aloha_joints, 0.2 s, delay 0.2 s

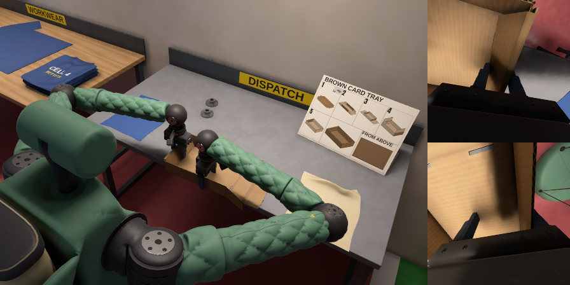R joints 75 37 -83 124 76 -94 -10, 595 -41 13, 4 1 -100, -99 -10 -4, 90. L joints 80 47 -85 122 82 -91 80, 635 138 28, 1 0 -100, -9 100 -1, 38. Torso joints 549. Base. Camera -215 -585 1054, 64 41 -65, 55 -83 2
[1.391, 0.816, -1.481, 2.133, 1.433, -1.594, 1.397, 0.34, 1.312, 0.645, -1.445, 2.172, 1.335, -1.649, -0.169, 0.82, 0.549, 0.000, 0.000, 0.000]

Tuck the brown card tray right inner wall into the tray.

[1.394, 0.819, -1.481, 2.134, 1.435, -1.602, 1.395, 0.30, 1.302, 0.642, -1.450, 2.152, 1.361, -1.653, -0.176, 0.82, 0.548, 0.000, 0.000, 0.000]
